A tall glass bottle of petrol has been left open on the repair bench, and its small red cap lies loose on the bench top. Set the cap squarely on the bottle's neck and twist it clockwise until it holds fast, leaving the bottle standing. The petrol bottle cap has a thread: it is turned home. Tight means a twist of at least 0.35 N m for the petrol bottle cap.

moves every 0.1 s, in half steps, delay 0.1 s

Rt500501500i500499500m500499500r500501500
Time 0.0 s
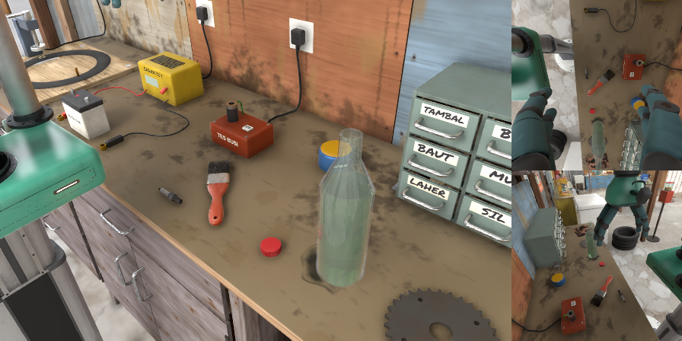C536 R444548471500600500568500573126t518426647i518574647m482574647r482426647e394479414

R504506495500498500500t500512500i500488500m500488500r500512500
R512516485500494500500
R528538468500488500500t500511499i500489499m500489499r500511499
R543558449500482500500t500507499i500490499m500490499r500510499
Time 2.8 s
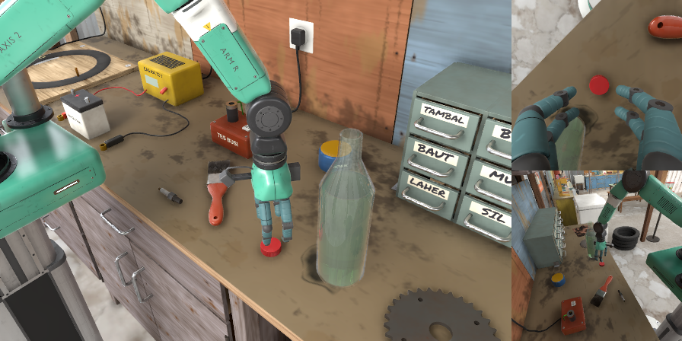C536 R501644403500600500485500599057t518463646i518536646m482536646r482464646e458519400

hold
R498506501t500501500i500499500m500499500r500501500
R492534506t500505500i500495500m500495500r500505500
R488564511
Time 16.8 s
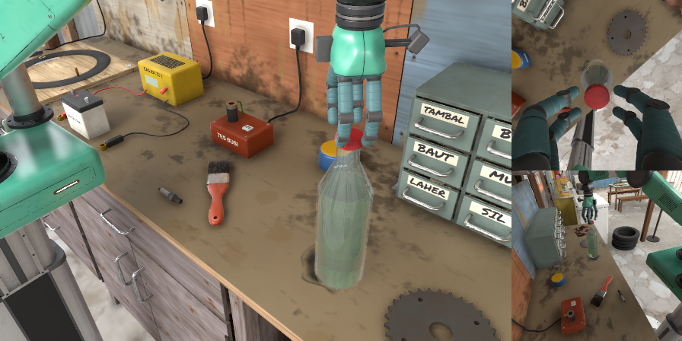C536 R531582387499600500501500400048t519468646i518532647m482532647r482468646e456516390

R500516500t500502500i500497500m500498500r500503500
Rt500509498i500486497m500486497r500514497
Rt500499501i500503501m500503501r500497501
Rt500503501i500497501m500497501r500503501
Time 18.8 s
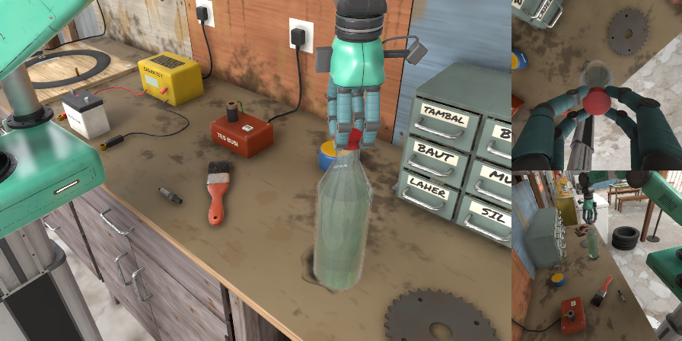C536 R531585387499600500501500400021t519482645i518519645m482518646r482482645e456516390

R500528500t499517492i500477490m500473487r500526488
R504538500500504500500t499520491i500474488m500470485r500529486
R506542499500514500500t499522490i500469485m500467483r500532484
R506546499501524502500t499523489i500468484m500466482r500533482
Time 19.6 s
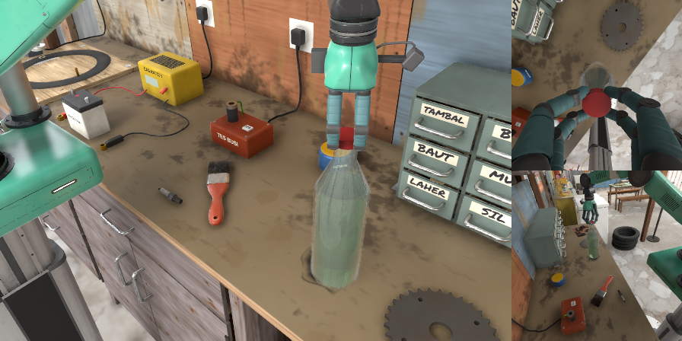C536 R530586387501600500478501403020t519482645i518518644m482518644r482483644e456516390

R506546495500528504500
R505546493
hold
hold
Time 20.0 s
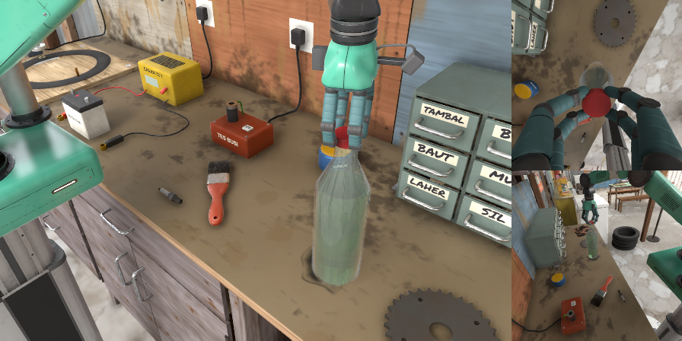C536 R531586388502600501463501407020t520482645i518518644m482517644r482483644e456516390

hold
hold
hold
R505550493497516504500
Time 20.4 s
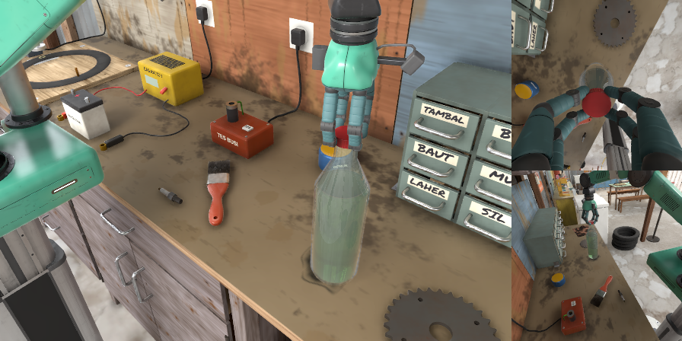C536 R531586388501600501463501407020t520482645i518518644m482517644r482483644e456516390

R505552493497532504500
R504552494500540504500
R505552493501538506500
R505552493499528507500
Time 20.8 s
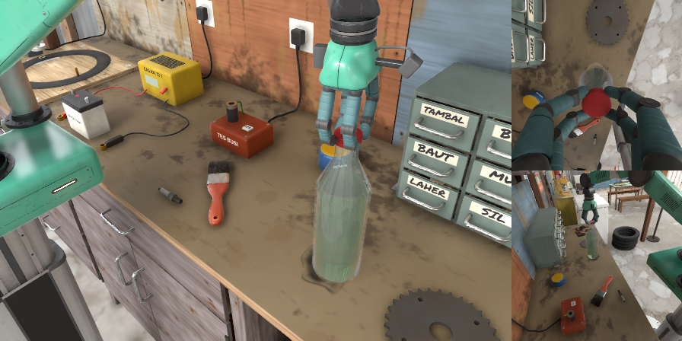C536 R531586388502600501446502416020t520482645i518518644m482517644r482483643e456515390

R503552492
R501552493498504505500
hold
hold
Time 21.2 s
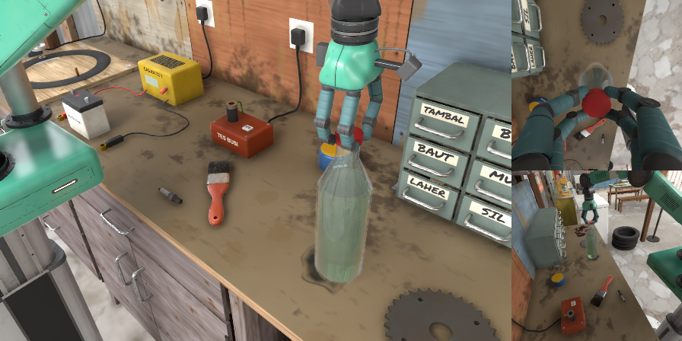C536 R531586388502600501439502421020t520482645i518518644m482517644r482483643e456516390

hold
R501554493499518507500
R501556493499534507500
R503556492499542507500
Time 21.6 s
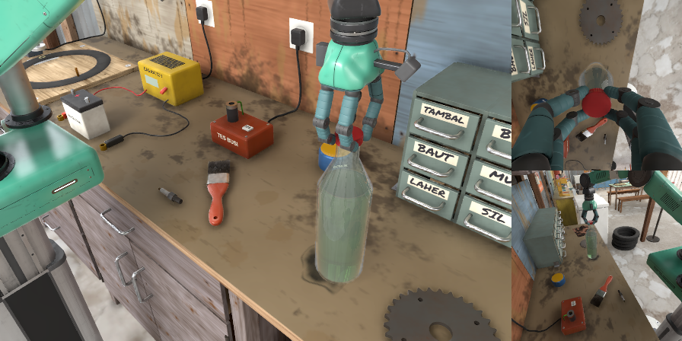C536 R531586388503600501434502425020t520482645i518518644m482517644r482483643e456515390

R501554493499540507500
R499554494499526507500
R497554495499512507500
hold
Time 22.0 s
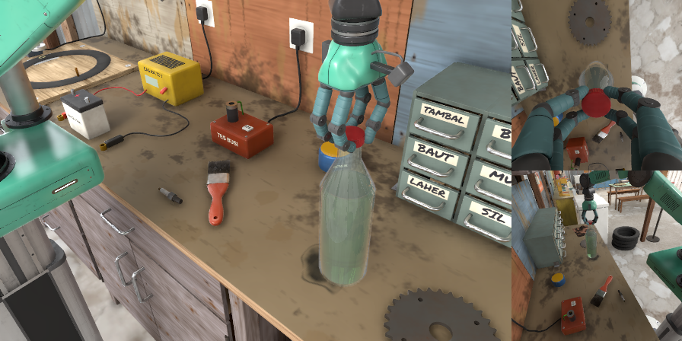C536 R532586387503600500420503440020t520482645i518517643m482517643r482483643e456515390

hold
R499540494
R497526495
R499516494
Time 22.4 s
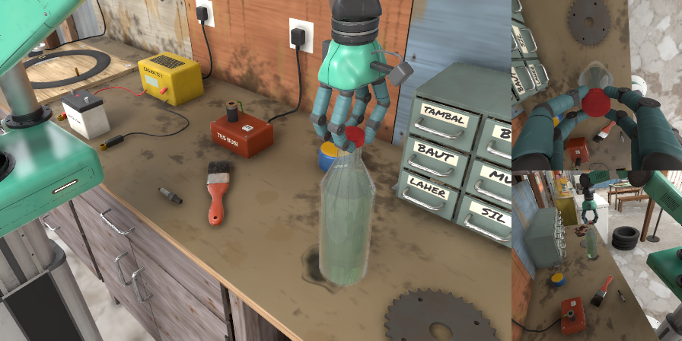C536 R532586387503600500420502440020t520482645i518518643m482517644r482482644e456515390

R497510495
R498510496
hold
R497510499
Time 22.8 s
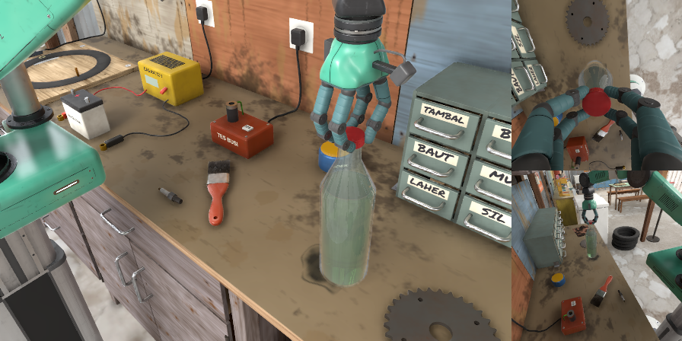C536 R532586387501600500420501440020t520482645i518518644m482517644r482482644e456516390

hold
hold
R505510504
R509512509
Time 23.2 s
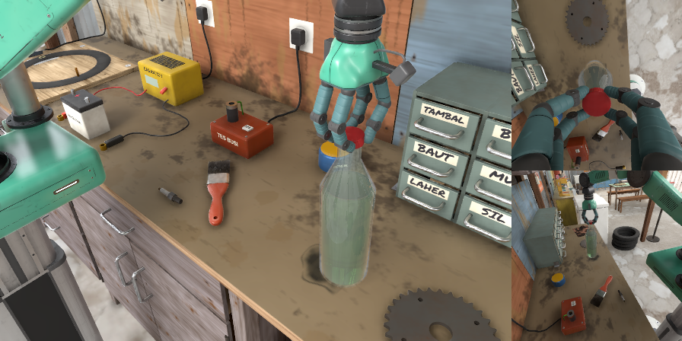C536 R532586387501600500420501441020t520482645i518518644m482517644r482482644e456516390

R510514511
R506518508
R503524505
R499534503
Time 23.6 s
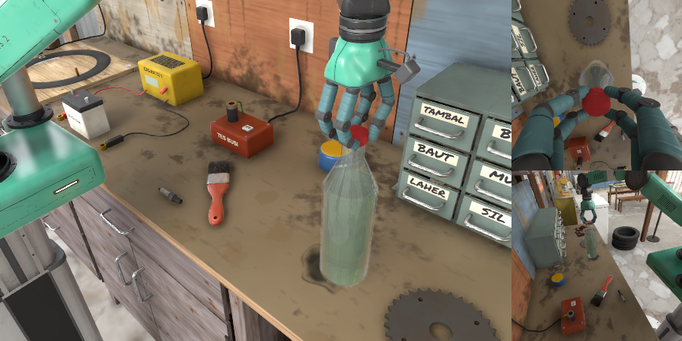C536 R534586389501600500419501441020t520482645i518518644m482517644r482482644e458518391

R499540503
R499546503502502504500
R499548503502508504500
R499548503500512504500
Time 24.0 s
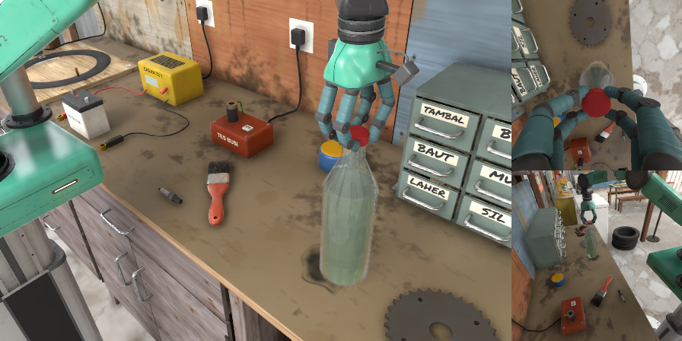C536 R534586389502600500419502441020t520482645i518518643m482517644r482482644e458518391

R500548504501510506500
hold
hold
R499548503501508506500
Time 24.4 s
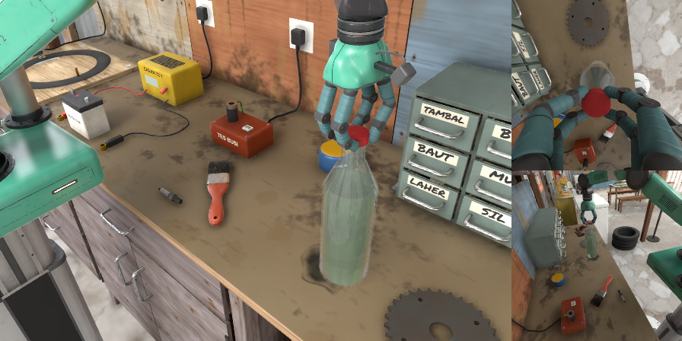C536 R534586389503600500416502445020t520482645i518518643m482517644r482483644e458518391

R499548503501512506500
hold
hold
R500548504
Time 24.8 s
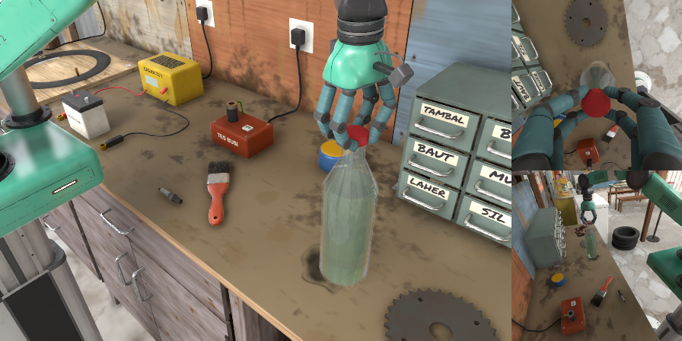C536 R533587388503600500414502449019t520482645i518517643m482516643r482483644e458518391

hold
hold
R500536504
R500524504
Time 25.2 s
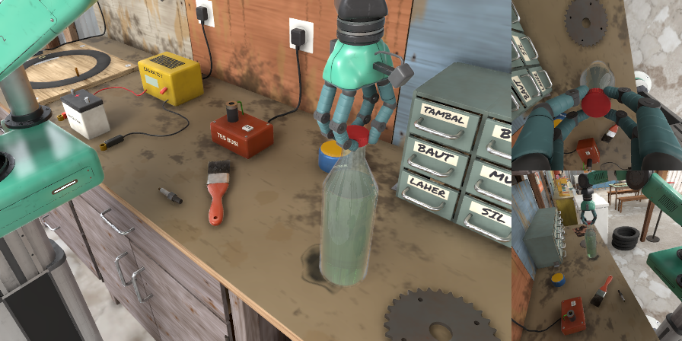C536 R533586389503600500414502449020t520482645i518517643m482516643r482483644e458518391

R500514504
R500506504500504504500
R499504503
hold
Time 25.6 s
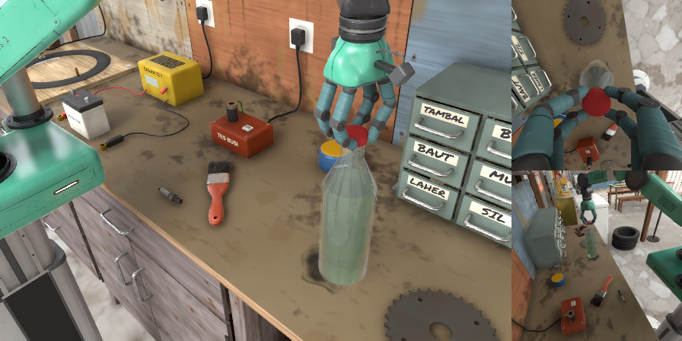C536 R533586389500600500413500450020t520482645i518518644m482517644r482483644e458519391

R501506502
hold
R501506502500500500500
hold
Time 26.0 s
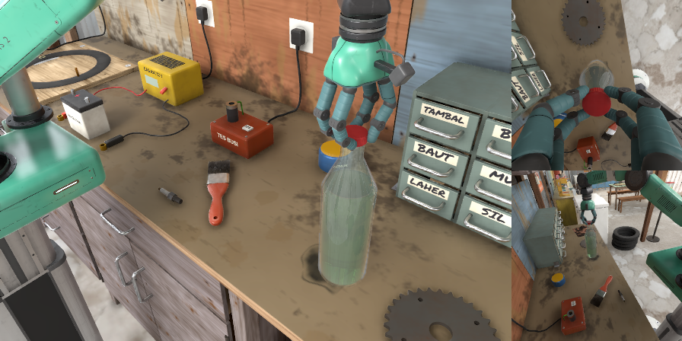C536 R533586389500600500413500450020t520482645i518518644m482517644r482483644e458519391

hold
R501514506499500498500
R498522510500500496500
R497530515501500493500
